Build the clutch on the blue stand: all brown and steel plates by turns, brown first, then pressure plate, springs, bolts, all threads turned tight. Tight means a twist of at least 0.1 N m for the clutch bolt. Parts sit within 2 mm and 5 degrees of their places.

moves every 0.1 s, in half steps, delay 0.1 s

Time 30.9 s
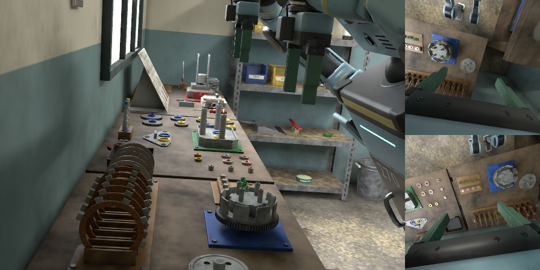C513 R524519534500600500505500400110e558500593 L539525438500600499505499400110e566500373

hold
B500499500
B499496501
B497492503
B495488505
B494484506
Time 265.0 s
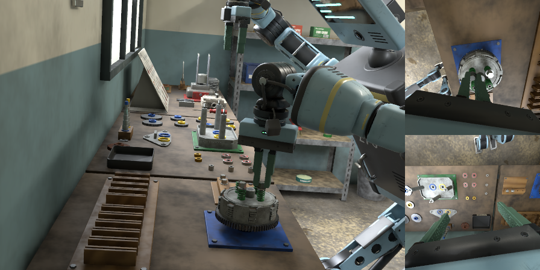C513 R525519610500600500527500404110e560499670 L536579479501600500408500540012e600539438

hold
hold
hold
L500500500500498500512
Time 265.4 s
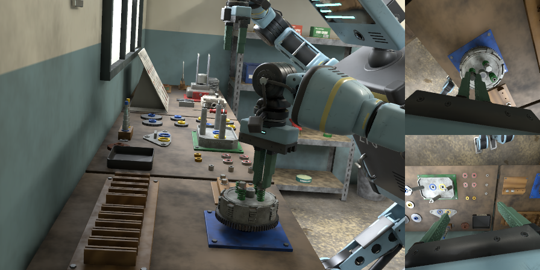C513 R525519610500600500527500404110e560499670 L536579479500600500424500565012e600538438

L500500500500490500500
L500500500500452500500
L500500500502412499500
L500500500502392499500e502496499
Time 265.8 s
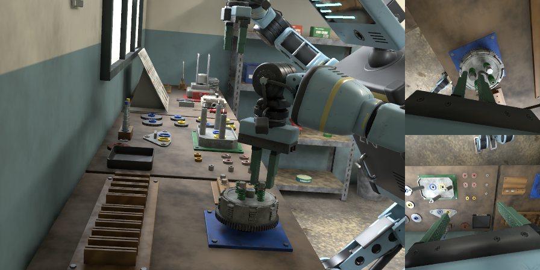C513 R525519610500600500527500404110e560499670 L536579479500600500415500553024e600538438

L500500500502388499500
L500500500502388499500
L502502499501388497500
L500500500501388497500e498496501
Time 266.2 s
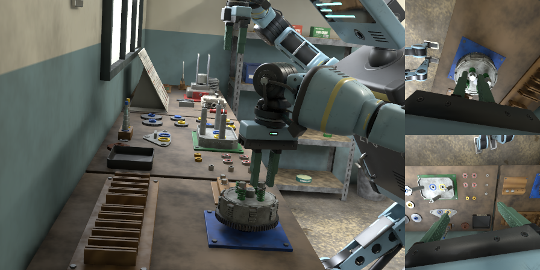C513 R525519610500600500527500404110e560499670 L536579478500600500406500466024e601538438

L501500502501388497500
L500500500502388499500
L500500500502390499500e500496500
L500500500501390497500
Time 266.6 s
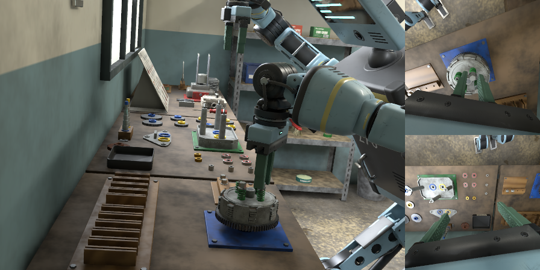C513 R525519610500600500527500404110e560499670 L536579479500600500462500408024e601538438

L500500500501388497500
L500500500502388499500e500494500
L500500500502388499500
L500498500502388499500
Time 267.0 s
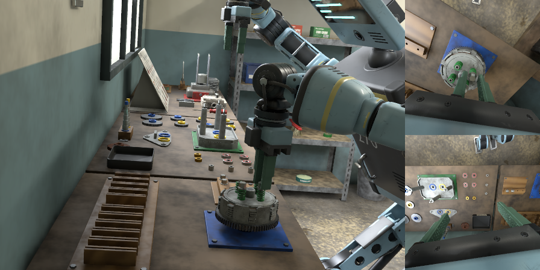C513 R525519610500600500527500404110e560499670 L536579479500600500541500409024e601537438

L500502500501388497500
L500500500501388497500e502494499
L500500500502388499500
L500500500502388499500
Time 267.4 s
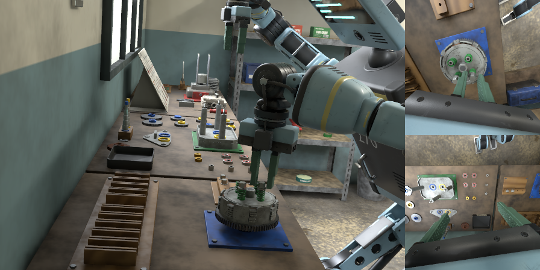C513 R525519610500600500527500404110e560499670 L536579479500600500591500459024e601537438

L500500500501396497476
L500500500499432498500
L500500500500470500500
L500500500500490500500
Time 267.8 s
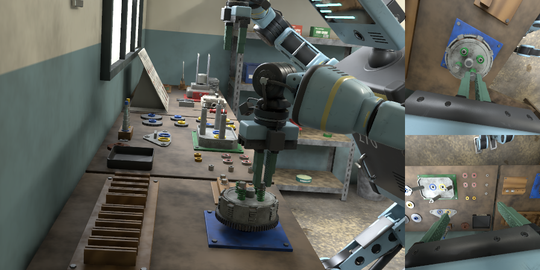C513 R525519610500600500527500404110e560499670 L536579479500600500596500529012e601537438

L500500500500502500500
L500500500500542500500e502496499
L500500500498588501500
L500500500499610503500
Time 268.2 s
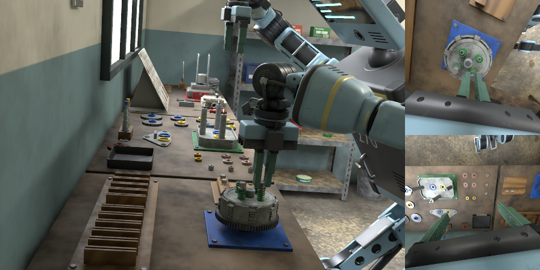C513 R525519610500600500527500404110e560499670 L536579479500600500599500511012e601537438

L500500500499612503500e500498500
L500500500499614503500
L500500500499614503500
L500500500499614503500
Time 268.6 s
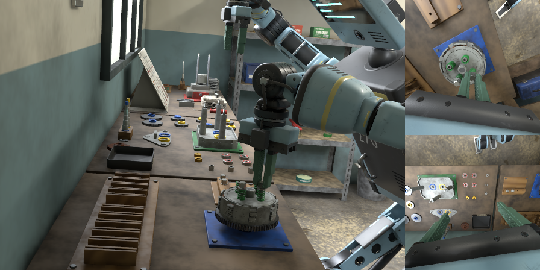C513 R525519610500600500527500404110e560499670 L536579479500600500575500434012e601537438

L500500500499614503500e500498500
L500500500499614503500
L500500500499612503500
L500500500499612503500
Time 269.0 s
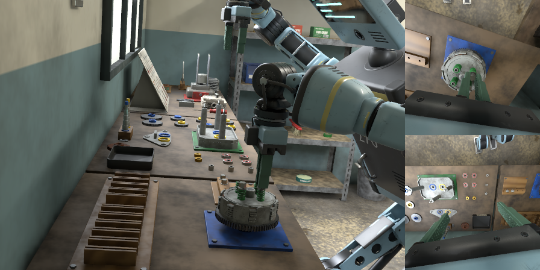C513 R525519610500600500527500404110e560499670 L536579479500600500501500400012e601537438

L500500500499614503500e500498500
L500500500499614503500
L500500500499614503500
L500500500499614503500e500500500
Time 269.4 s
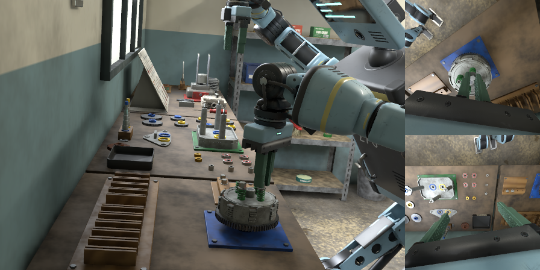C513 R525519610500600500527500404110e560499670 L536579479500600501426500432012e601538438

L500500500499614503500
L500500500499614503500
L500500500497614503500e500500500
L500500500497614503500
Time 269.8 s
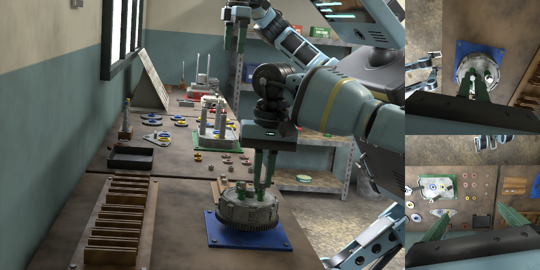C513 R525519610500600500527500404110e560499670 L536579479501600501400501510012e600539438

L500500500499606503500
L500500500499566503500
L500500500501524502500
hold
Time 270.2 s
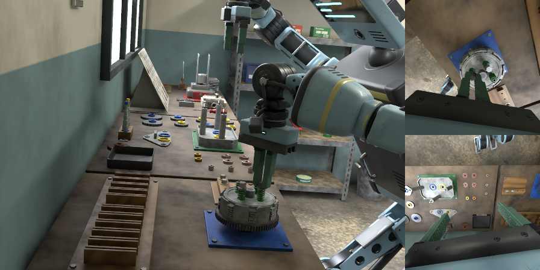C513 R525519610500600500527500404110e560499670 L536579479500600500424500565012e600539438

L500500500500500500500
hold
L500500500500500500512
L500500500500498500500
L500500500500488500500
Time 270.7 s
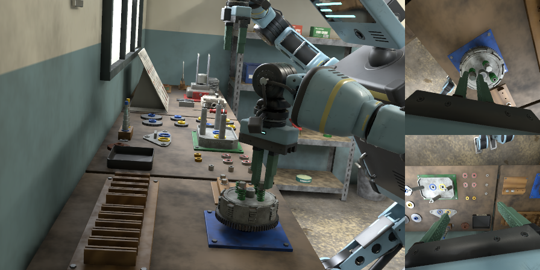C513 R525519610500600500527500404110e560499670 L536579479500600500424500565024e600539438

L500500500500452500500e505494496
L500500500502412499500
L500500500502392499500
L500498500501388497500e502498499
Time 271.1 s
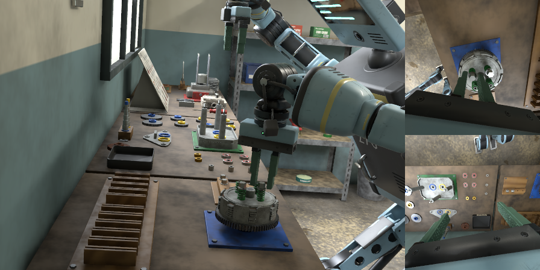C513 R525519610500600500527500404110e560500669 L536579479500600500403500526024e601539438

L502502499501390497500
L500500500502390499500
L500500500502388499500e502496499
L500500500501388497500
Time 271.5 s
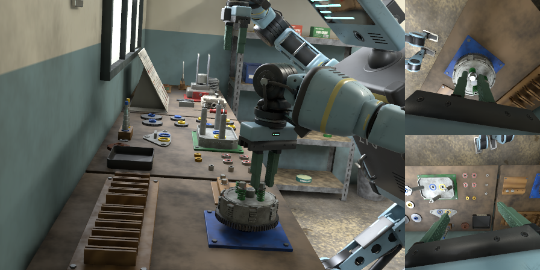C513 R525519610500600500527500404110e560500669 L536579479500600500415500447024e601539438

L500500500501388497500
L500502500501388497500e500498500
L500500500502388499500
L500498500502388499500
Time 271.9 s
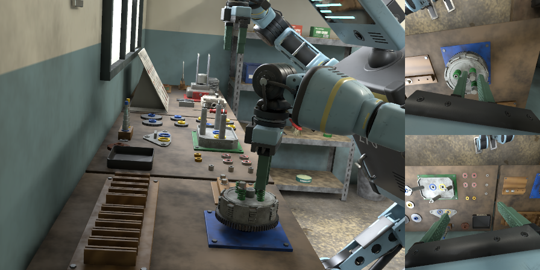C513 R525519610500600500527500404110e560499670 L536579479500600500471500404024e601538438

L500500500502388499500e500496500
L500500500501388497500
L500500500501390497500
L500500500502390499500
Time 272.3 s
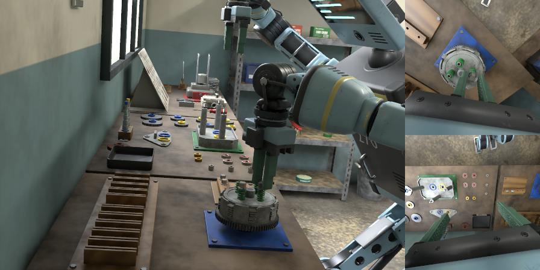C513 R525519610500600500527500404110e560499670 L536579479500600500559500420024e601537438

L500500500502388499500e500498500
L500500500502388499500
L500500500502388499500e500496500
L500502500501396497476
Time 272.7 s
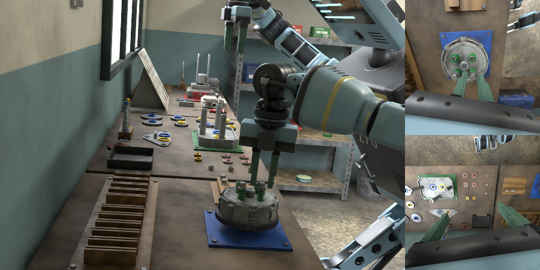C513 R525519610500600500527500404110e560499670 L536579479500600500599500489024e601537438

L500500500501430497500
L500500500500468500500
L500500500500490500500
L500500500500502500500
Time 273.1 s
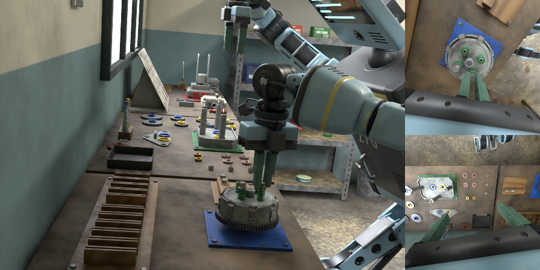C513 R525519610500600500527500404110e560499670 L536579479500600500595500532012e601537438

L500500500498544501500e502496499
L500500500499588503500
L500500500499610503500
L500500500499612503500e498502501
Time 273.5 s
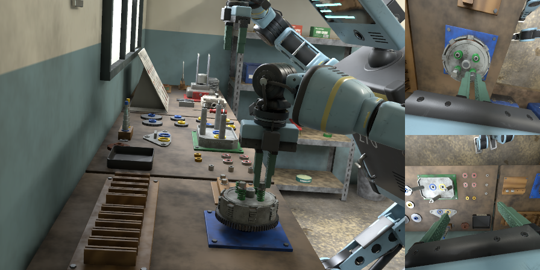C513 R525519610500600500527500404110e560499670 L536579479500600500600500490012e601537438

L500500500499614503500
L500500500499614503500e500498500
L500500500499614503500
L500500500499614503500
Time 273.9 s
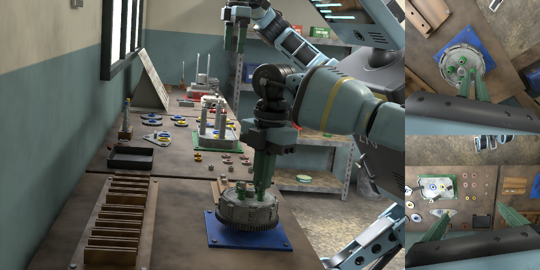C513 R525519610500600500527500404110e560499670 L536579479500600500559500419012e601538438

L500500500499614503500e500498500
L500500500499612503500
L502500499499612503500
L502500499499614503500
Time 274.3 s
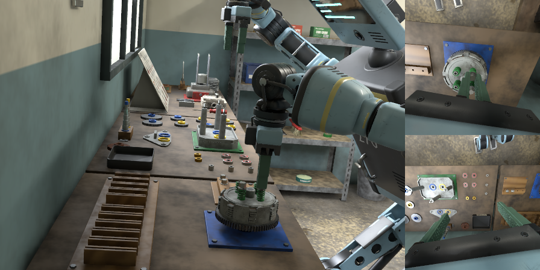C513 R525519610500600500527500404110e560499670 L536579479500600500490500400012e600538438

L500500500499614503500e500496500
L500500500499614503500
L500500500499614503500
L502500499499614503500
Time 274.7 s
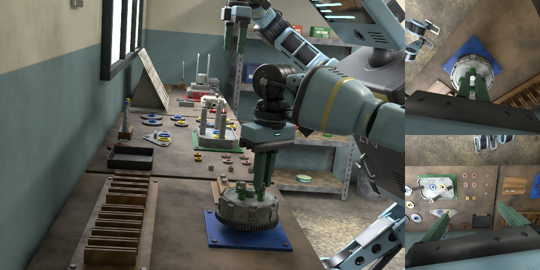C513 R525519610500600500527500404110e560499670 L536579479500600501414500449012e601538438

L502500499497614503500e500498500
L500500500497614503500
L500500500499612503500
L500500500499606503500e498498501
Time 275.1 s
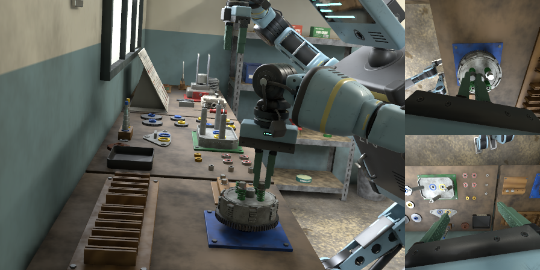C513 R525519610500600500527500404110e560499670 L536579479500600500405500530012e601538438

L500500500499568503500
hold
hold
hold
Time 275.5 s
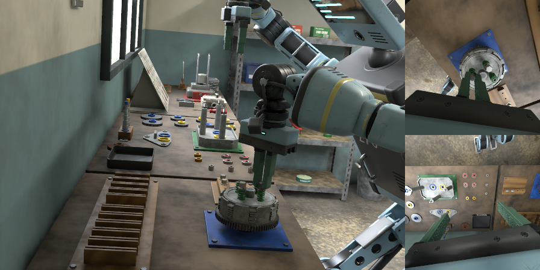C513 R525519610500600500527500404110e560499670 L536579479500600500424500565012e600538438

L500500500500498500512
L500500500500490500500
L500500500500452500500
L500500500500412500500
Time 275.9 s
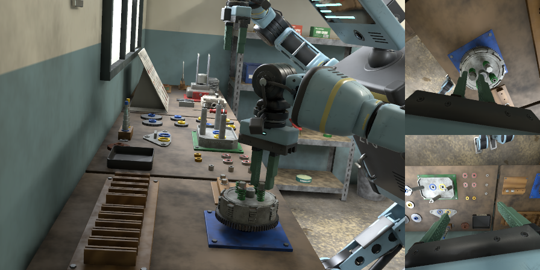C513 R525519610500600500527500404110e560499670 L536579479500600500420500560024e600538438

L500500500502392499500e500496500
L500500500502388499500
L500500500502388499500
L500500500501388497500
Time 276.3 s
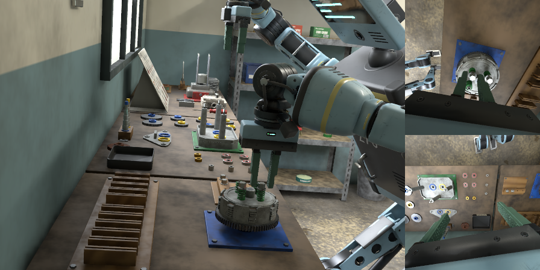C513 R525519610500600500527500404110e560499670 L536579479500600500401500485024e601538438

L500500500501388497500e500496500
L500500500501390497500
L500500500502388499500
L500500500502388499500e500496500
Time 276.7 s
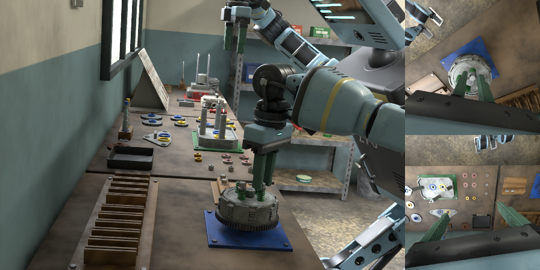C513 R525519610500600500527500404110e560499670 L536579479500600500435500424024e601538438

L500500500501388497500
L500498500501388497500
L500500500502388499500
L500500500502390499500e500496500
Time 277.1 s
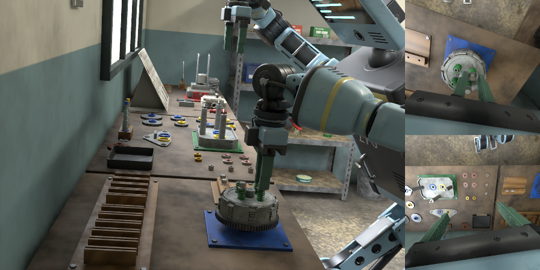C513 R525519610500600500527500404110e560499670 L536579479500600500522500403024e600538438

L500500500502390499500
L500500500501388497500
L500502500501388497500e500496500
L500500500502388499500
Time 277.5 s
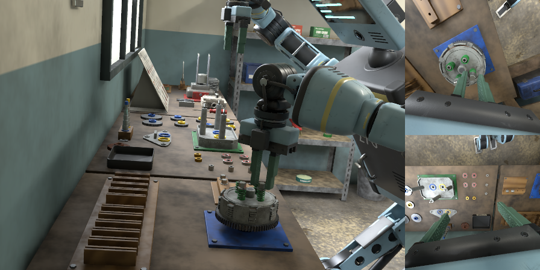C513 R525519610500600500527500404110e560499670 L536579479500600500587500450024e601538438

L500498500502388499500
L500500500502396499476
L500502500499430498500
L500500500500468500500
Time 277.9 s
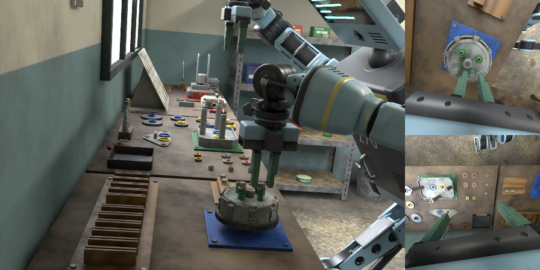C513 R525519610500600500527500404110e560499670 L536579479500600500597500524015e601538438

L500500500500490500500
L500500500500504500500e502492499
L500500500500544500500e502494499
L500500500498588501500
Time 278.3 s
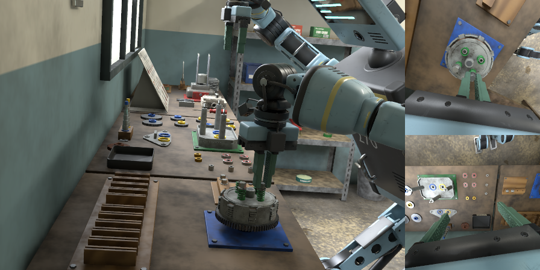C513 R525519610500600500527500404110e560499670 L536579479500600500596500527012e601537438

L500500500499608503500
L500500500499612503500e500500500
L500500500499614503500
L500500500499614503500
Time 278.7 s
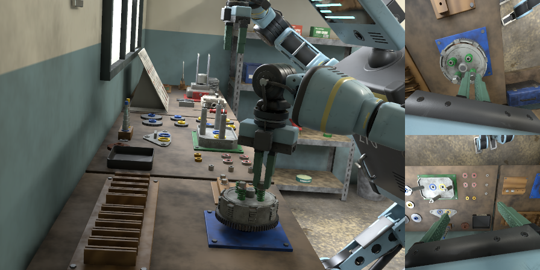C513 R525519610500600500527500404110e560499670 L536579479500600500587500451012e601537438

L500500500499614503500e500498500
L500500500499614503500
L500500500499614503500
L500500500499614503500
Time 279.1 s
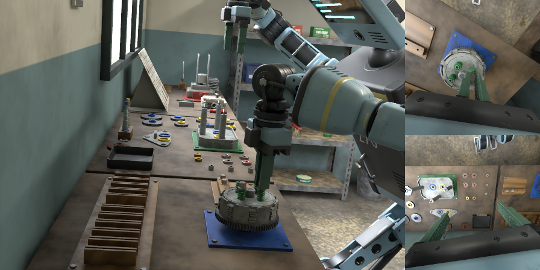C513 R525519610500600500527500404110e560499670 L536579479501600500531500405012e601537438

L500500500499612503500e500496500
L500500500499612503500
L500500500499614503500
L500500500499614503500
